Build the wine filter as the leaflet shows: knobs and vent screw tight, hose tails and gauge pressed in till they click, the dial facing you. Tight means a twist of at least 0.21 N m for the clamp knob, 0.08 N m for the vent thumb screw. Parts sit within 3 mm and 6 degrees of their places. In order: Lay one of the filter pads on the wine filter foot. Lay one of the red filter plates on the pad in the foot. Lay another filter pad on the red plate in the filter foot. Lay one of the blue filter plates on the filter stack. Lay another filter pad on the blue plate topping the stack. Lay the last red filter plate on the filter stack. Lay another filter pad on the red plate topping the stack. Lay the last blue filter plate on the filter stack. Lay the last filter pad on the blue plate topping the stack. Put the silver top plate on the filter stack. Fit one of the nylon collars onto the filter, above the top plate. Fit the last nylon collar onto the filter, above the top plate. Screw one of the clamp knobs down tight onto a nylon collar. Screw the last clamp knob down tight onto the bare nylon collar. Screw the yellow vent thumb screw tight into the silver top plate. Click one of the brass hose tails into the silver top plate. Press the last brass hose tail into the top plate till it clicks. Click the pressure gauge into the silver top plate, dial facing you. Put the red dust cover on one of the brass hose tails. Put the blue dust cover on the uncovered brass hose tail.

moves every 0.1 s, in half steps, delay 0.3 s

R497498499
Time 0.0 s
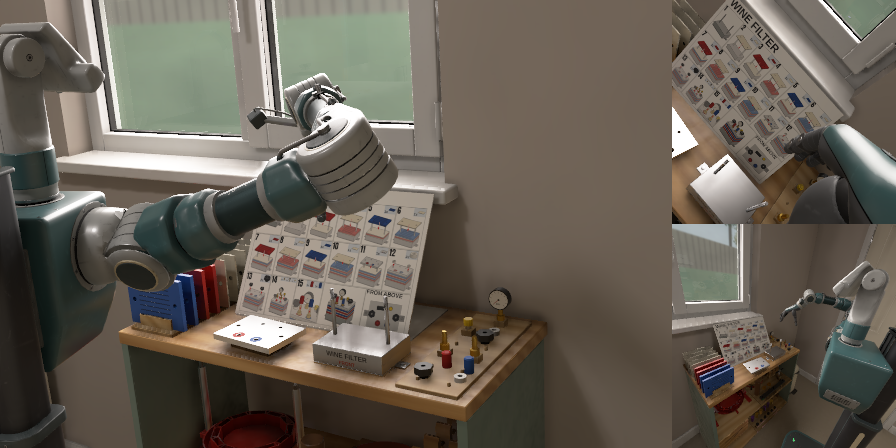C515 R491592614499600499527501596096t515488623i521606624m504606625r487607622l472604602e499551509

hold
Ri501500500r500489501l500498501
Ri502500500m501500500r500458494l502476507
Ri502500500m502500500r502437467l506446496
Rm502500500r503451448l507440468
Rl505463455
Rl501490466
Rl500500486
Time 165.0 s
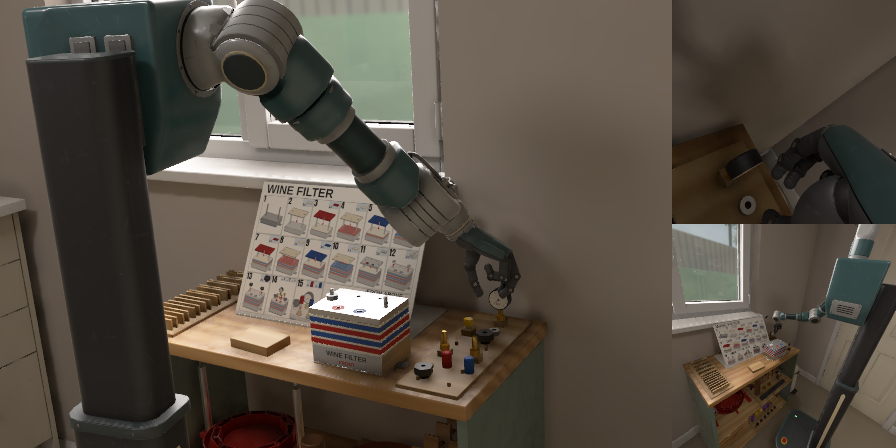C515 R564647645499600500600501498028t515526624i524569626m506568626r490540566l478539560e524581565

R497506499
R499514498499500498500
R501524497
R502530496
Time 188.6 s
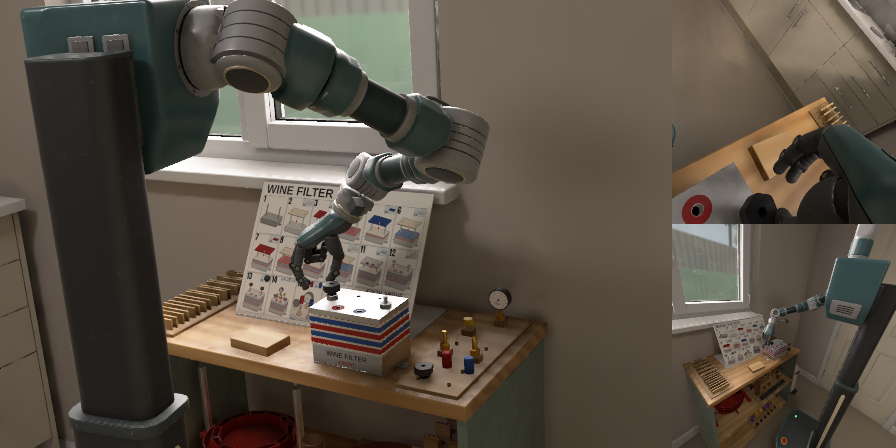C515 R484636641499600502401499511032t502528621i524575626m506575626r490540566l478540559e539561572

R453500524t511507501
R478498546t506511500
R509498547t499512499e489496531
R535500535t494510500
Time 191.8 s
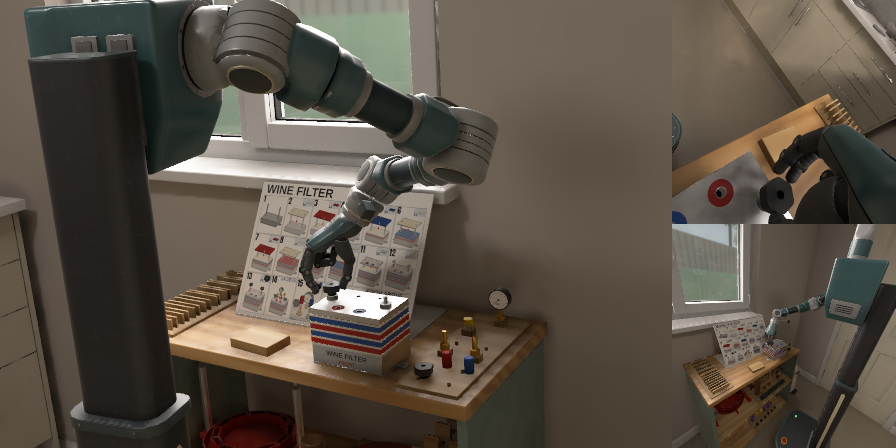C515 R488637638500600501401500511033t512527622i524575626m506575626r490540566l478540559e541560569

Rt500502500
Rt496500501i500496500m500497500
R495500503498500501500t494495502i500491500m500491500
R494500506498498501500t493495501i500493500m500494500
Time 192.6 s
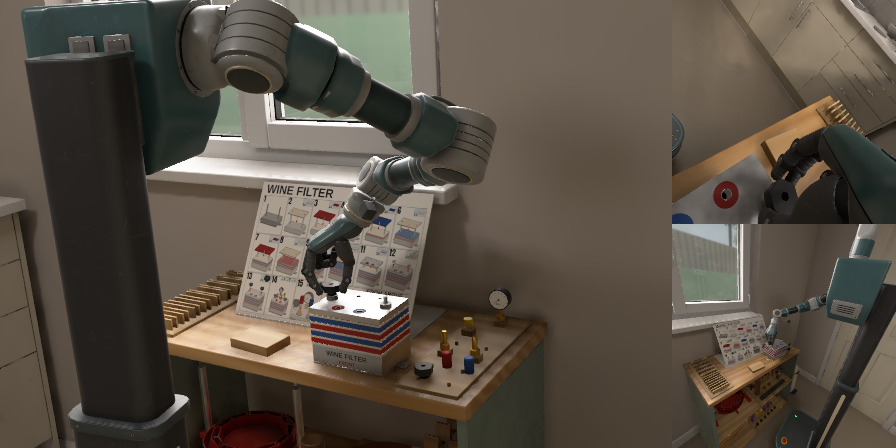C515 R488637638499600500401499511029t518524624i524567626m506569626r490540566l478540559e540560569

Rt503540480m499482492r500500497
Rl500500498
R494496502r500500497l500500498
Rl500500498
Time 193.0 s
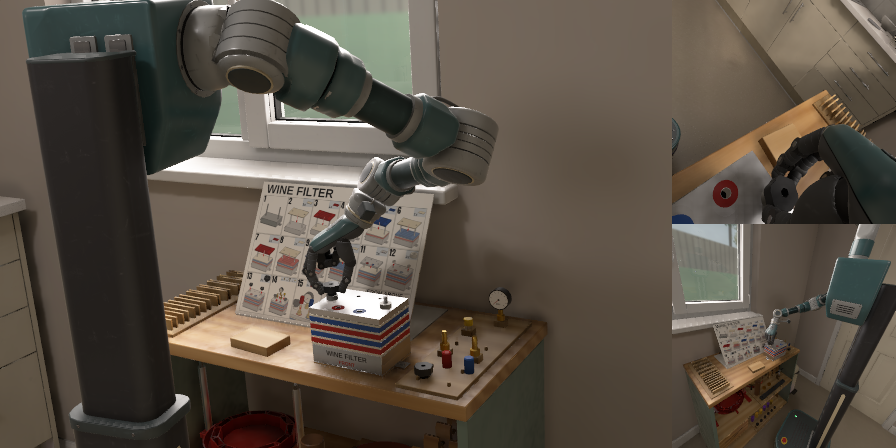C515 R489638638499600499401500516023t517529623i524567624m505568624r490540562l479540556e541560568

R494496502501504502500
R494496502501518502500r500501498l500501498
R494496502500536500500
R494496502502546499500
R494496502503550501500r499501499l500501499
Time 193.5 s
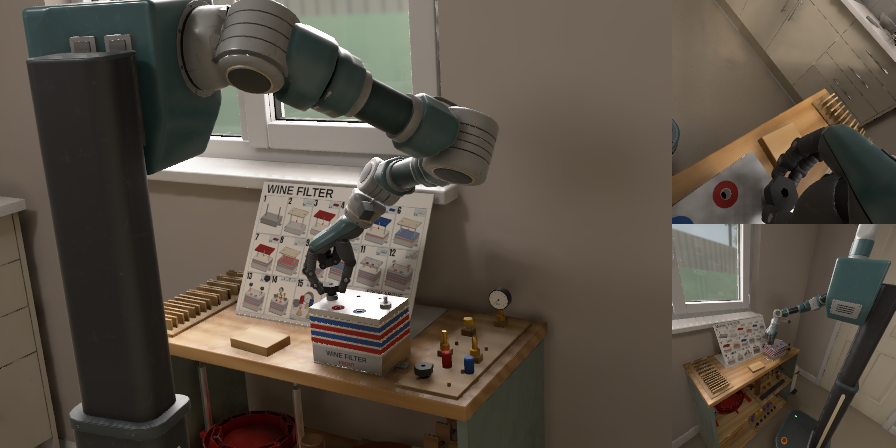C515 R489638638499600499402499517023t518529624i524567624m505568624r490540559l479540554e541560568

R495496503503550501500
R495496503501550502500
R495496503501548502500r500501499l500500499
R497496502503548501500
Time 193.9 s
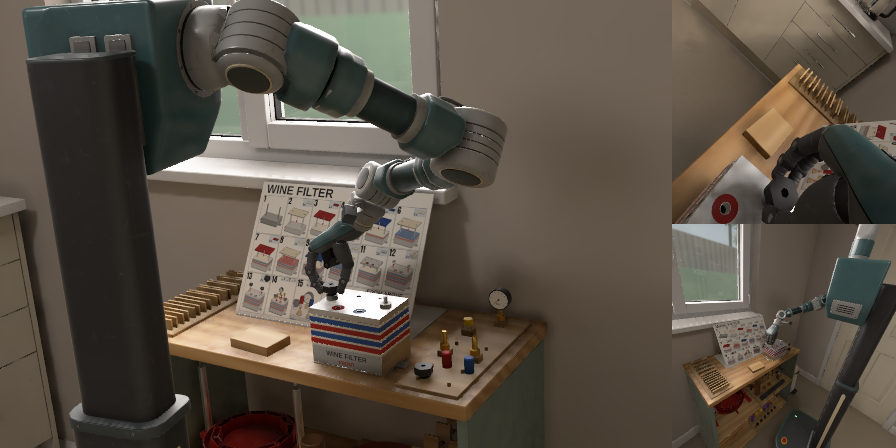C515 R488638638500600499411500545023t517529624i524567624m505568624r490541557l478541552e543560562

R498496504503550501500
R498496504503550501500
R498496504502550499500
R498496504502550499500
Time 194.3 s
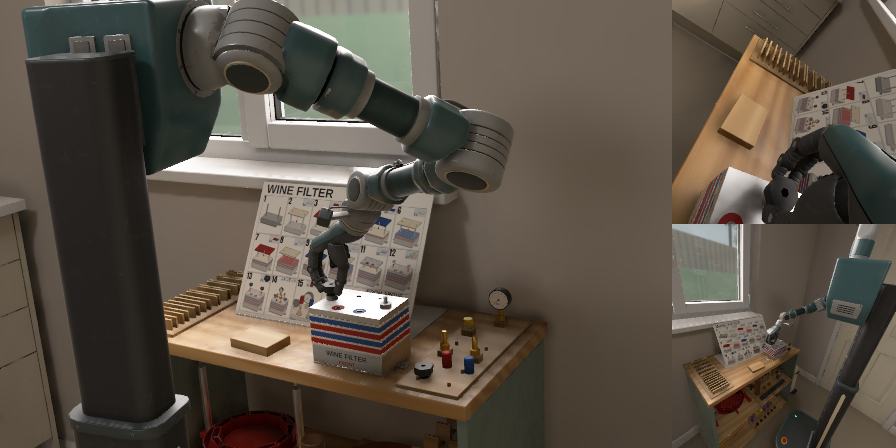C515 R488638638499600499432500573023t517529623i524567624m505568624r490542556l478542551e544561556

R499496506503550501500e479534475
R501496504503550501500
R501496504502550499500
R502496503502550499500
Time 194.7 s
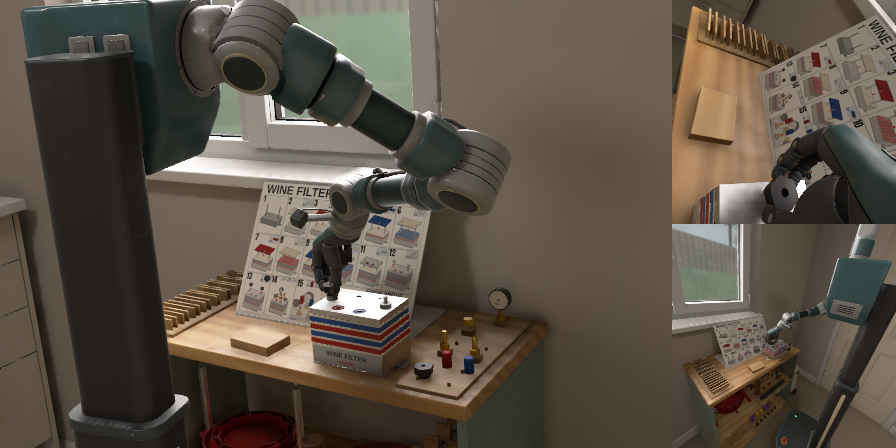C515 R488638638499600499462500592023t517529623i524567624m505568624r490542556l478541551e541567550

R502496503502550499500
R502496503502550499500
R504496502503550498500
R504496502503550498500
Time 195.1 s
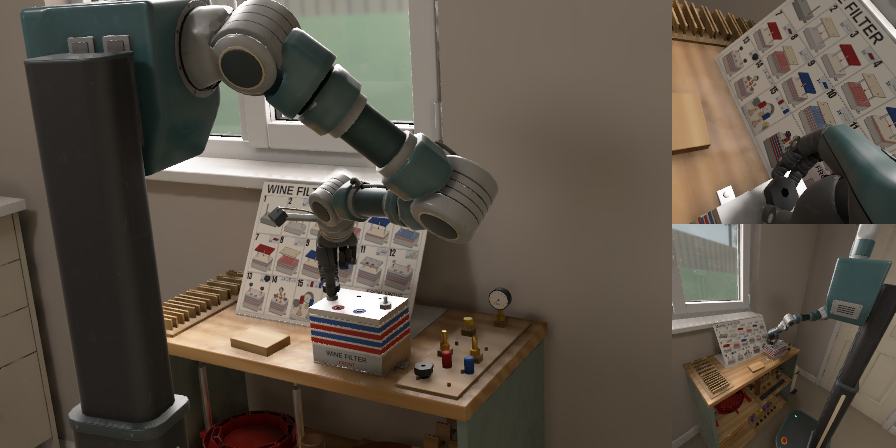C515 R487638638499600500496500600023t517529623i524567624m505568624r490542556l478541551e535576546

R504496502502550499500e459532508
R504496502502550499500
R506496501501550497500
R506496501501550497500
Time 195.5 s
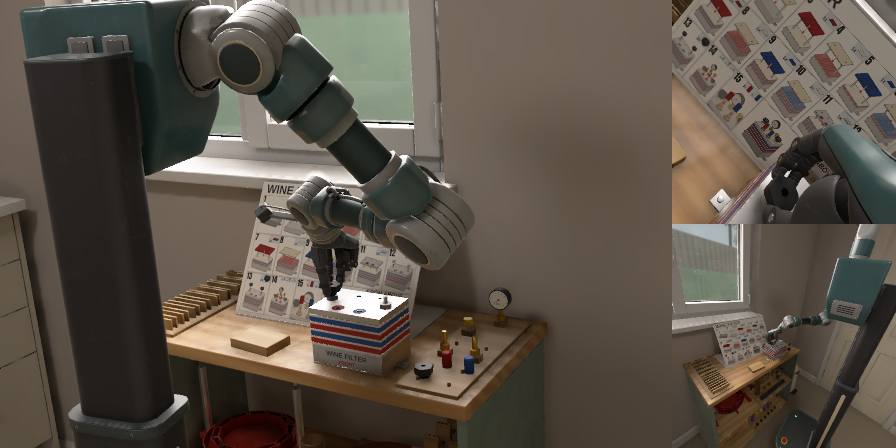C515 R487638638499600501531499595023t517529623i524567624m505568624r490542556l478541551e526584545

R504496499501550497500
R506496498501552497500e455522522
R506496498500552500500
R506496498500550500500
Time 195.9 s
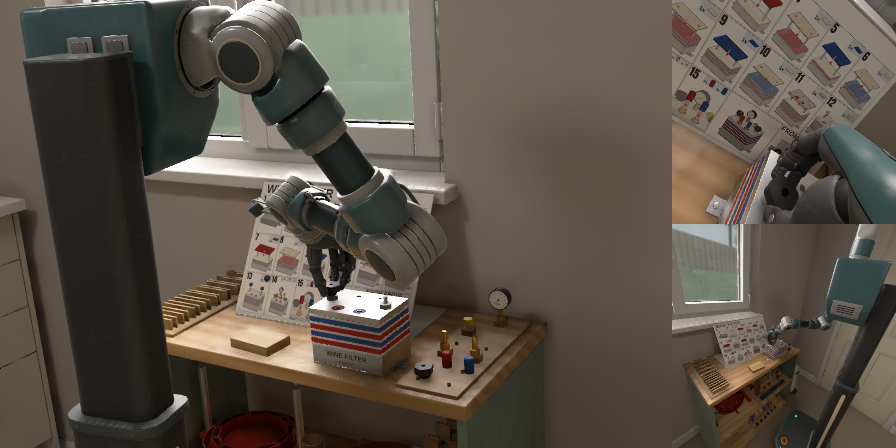C515 R487638638499600501561500579023t516529623i524567624m505568624r490542556l478541551e516591547

R505496497501550497500
R507496496499548496500
R506496494499534498500t506539480i496481493r500501500
R506496494
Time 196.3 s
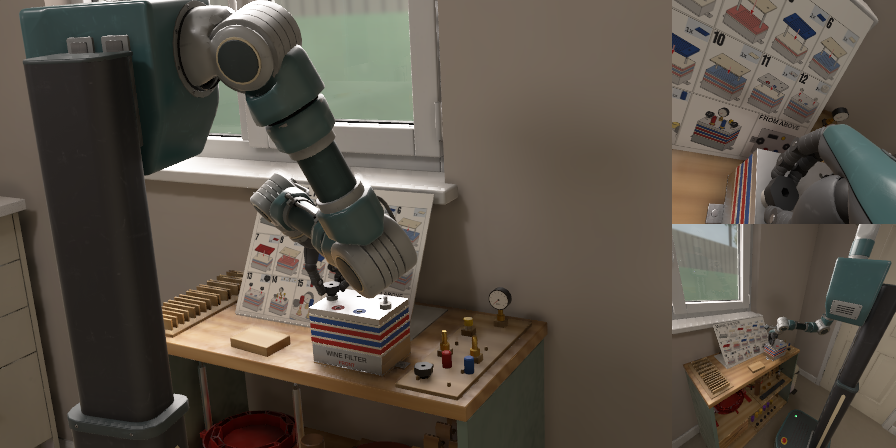C515 R487638639499600501585500553023t515529623i524567624m505568624r490542556l478541551e506595552

hold
hold
R506496494499514498500t508539480
R506496494499526498500
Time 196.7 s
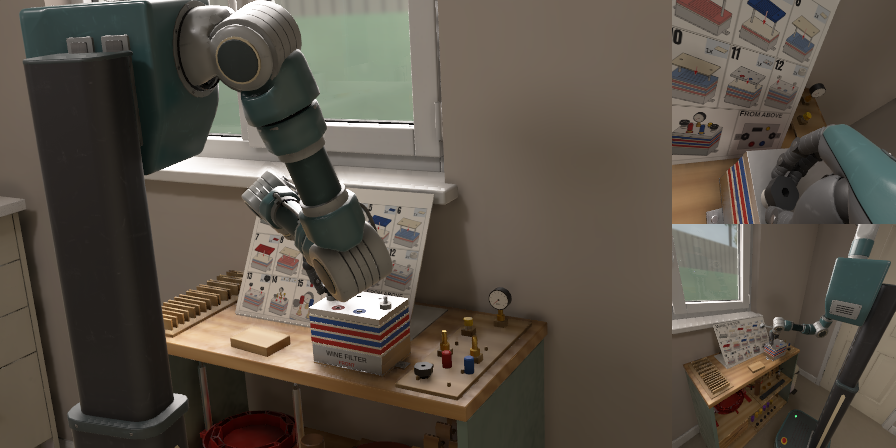C515 R487638639500600501595500533023t514530623i524567624m505569624r490543556l478541551e499597555

R506496494499532498500
R504498492499532498500e480502520
R504498492499532498500
R504496492499530498500
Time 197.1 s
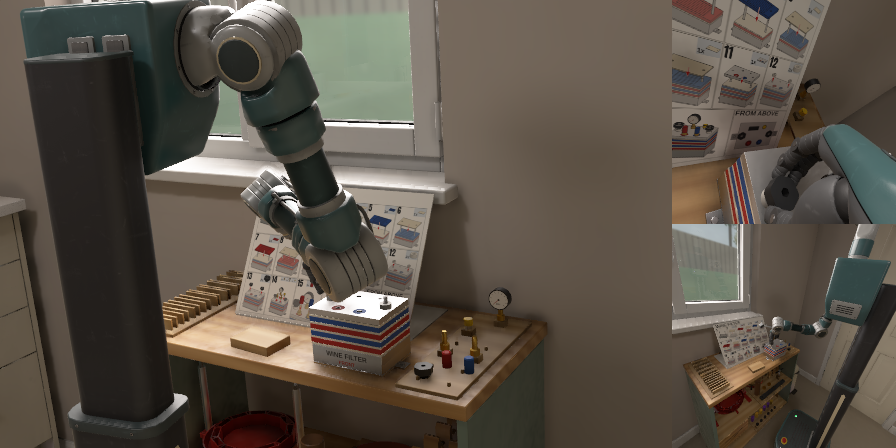C515 R487638639500600501597500525023t515529623i524567624m505568624r490543556l478541551e496598556

R503496491499520498500
hold
R505498489
R498498497500500500500t508540480
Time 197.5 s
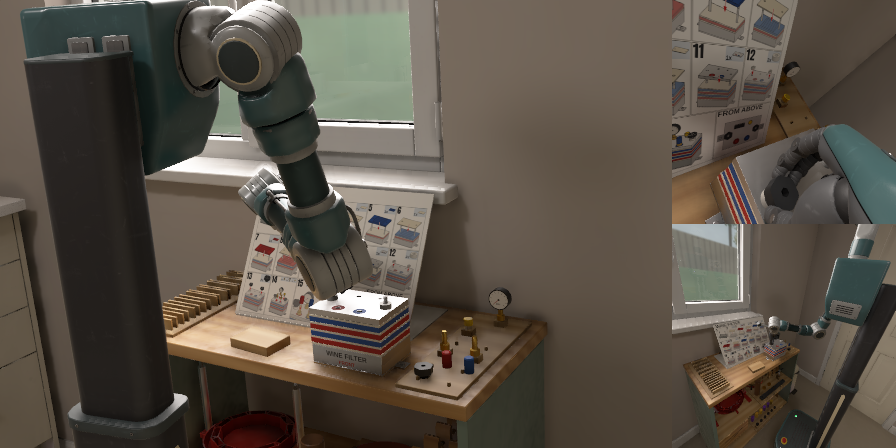C515 R487638639500600501600500505023t515529623i524567624m505568624r490543556l478541551e491598560

hold
R499498496
hold
hold
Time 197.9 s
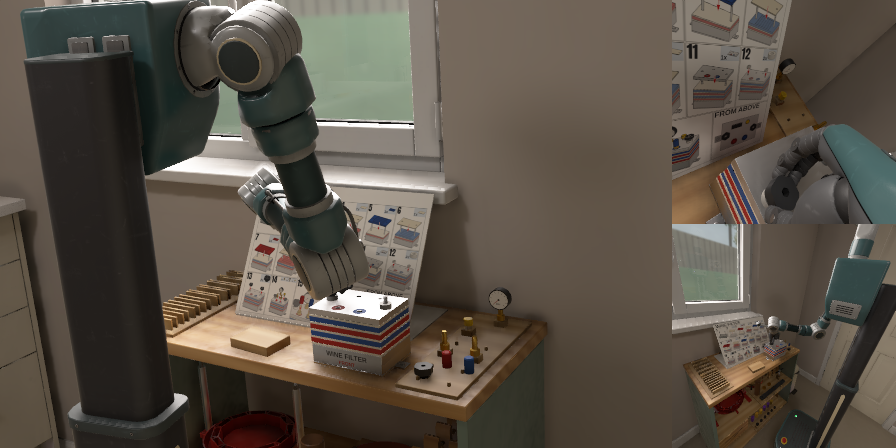C515 R487638640500600501600500503023t515530623i523567624m505569624r490543556l478541551e490598560

Rt507533485i498484494m500485494
R499496496t503513496i499494498m500494498
R499494496t500499500i500501500m500501500
Rt500499500
R501494497t500499500i499501500m500501500
R499492498t500499500i499502500m500502500
R499478498t500495500i500505500m500505500r500499501l500500501
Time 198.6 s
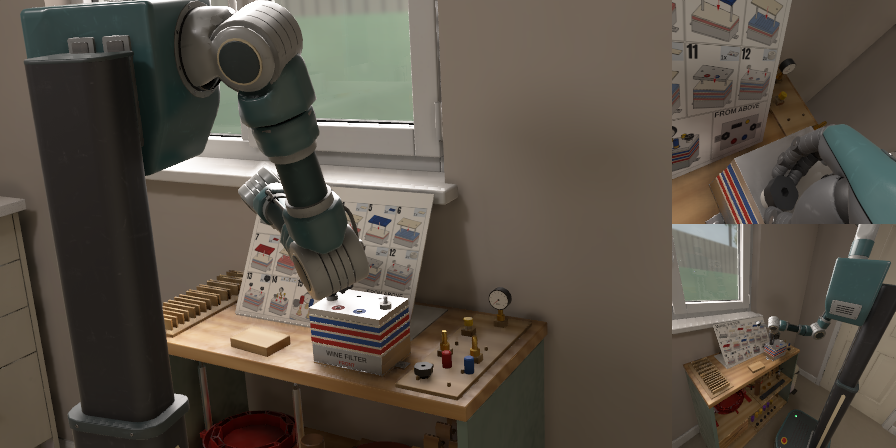C515 R487637639500600501600500503027t515528624i524569625m505570625r490543556l478541551e490598561

R501464497500498500500t500491500i500507500m501505500r500498503l500499504
R520468487500480500500t500493500m501503500r500499503l500499503
R543480474500460500500i500502501m501500501r500498506l501498505
R569490452499444498500i500498501r500499505l501500503e607478415
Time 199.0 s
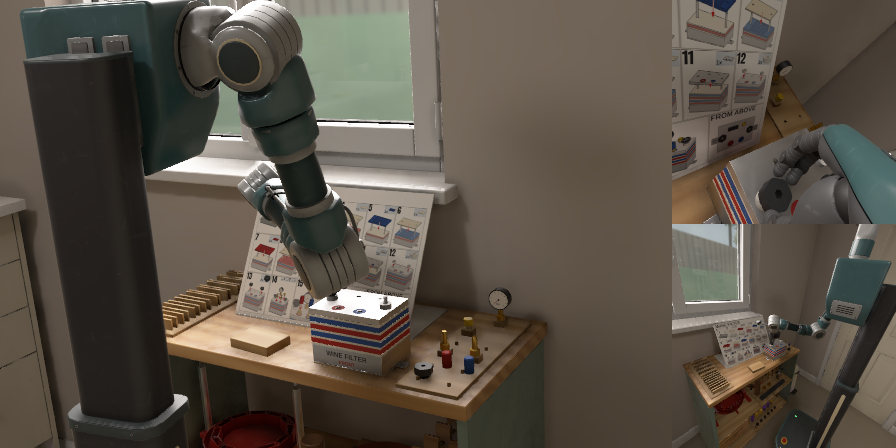C515 R487634639500600501600500502035t515524624i524573625m505574625r490543557l478541551e491598561

R587496436499438498500r500500504l500501503e627458388
R595506426500436500500t500500501r500500502l500500502e631434371
R588516423500436500500r500500502e623410367
R578534422501436497500e608394376
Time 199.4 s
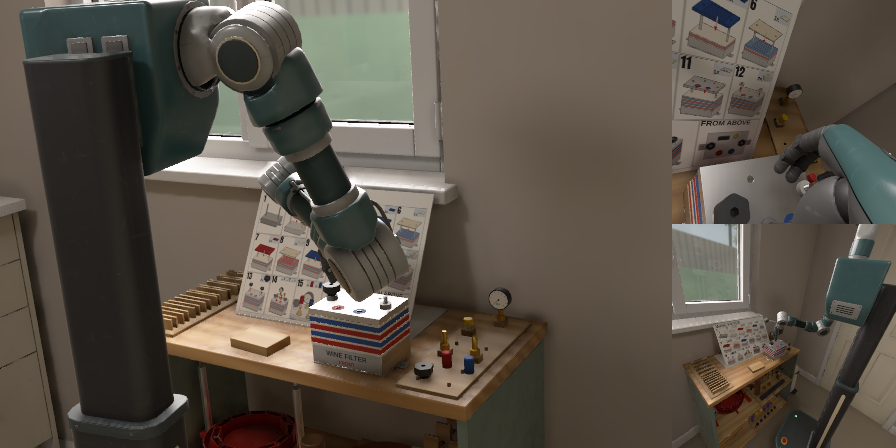C515 R498630632500600501594500533042t515519624i524576626m506575625r490540563l478540557e504596551

R569552423501438497500l501500501e589386396
R557570427500442500500r500500501l501500501
R545582434498444501500
R529584450498450501500l500499501
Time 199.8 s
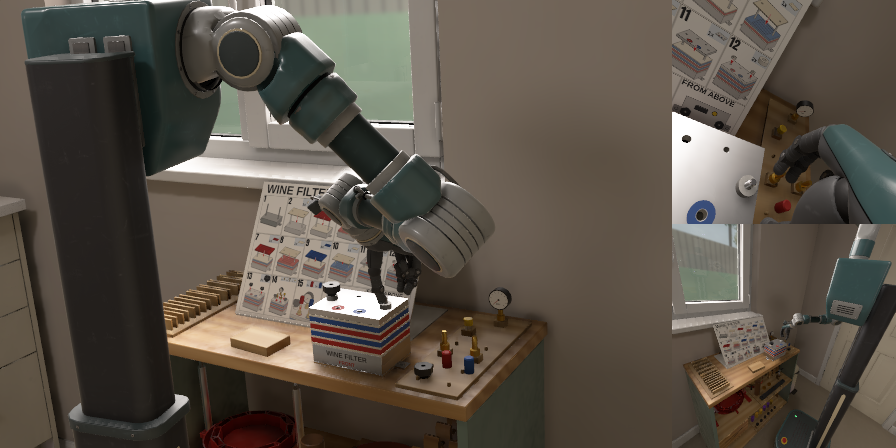C515 R517636616501600500569499573041t515519625i524575626m506575626r490541565l478540558e530579525

R517576467500460500500
R506560484500476500500
R501540494
R499520498
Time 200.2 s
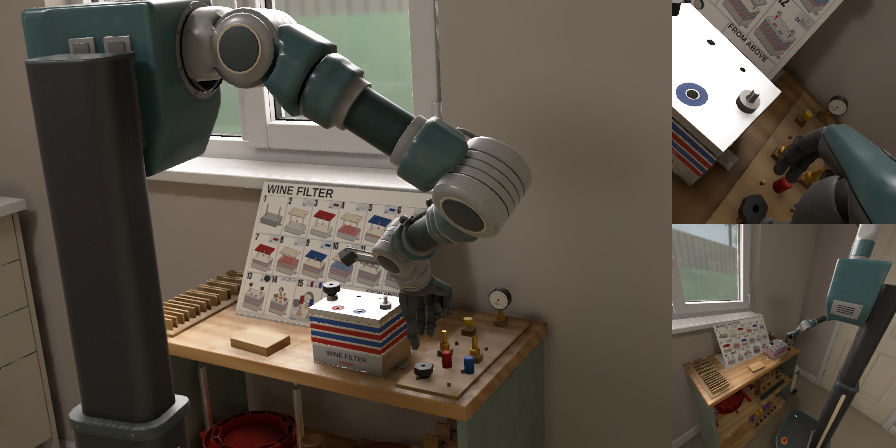C515 R526652603500600499536500593041t515519625i524575626m506575626r490541566l479539560e540562513

hold
hold
hold
R497504502500498500500t500501500i500499500m500499500
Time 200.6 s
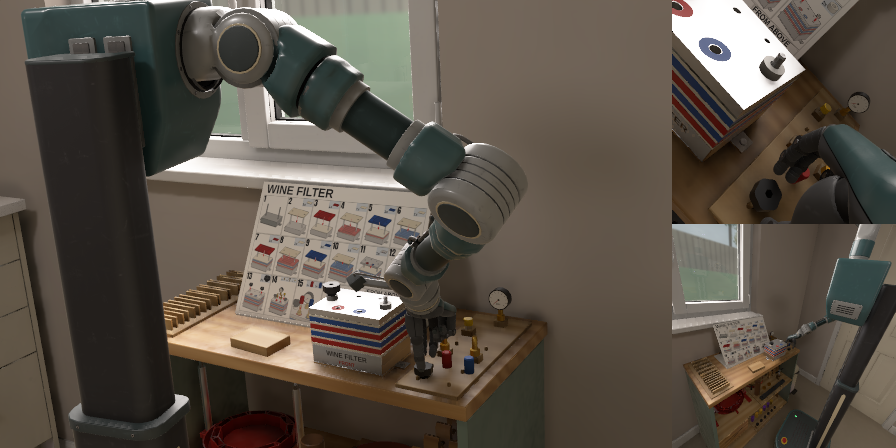C515 R527660602500600500530500596041t515519625i524575626m506575626r490541566l479539560e539564514

R493512504
R493518504500498500500
R495522503500498500500
R497520502
R497514499
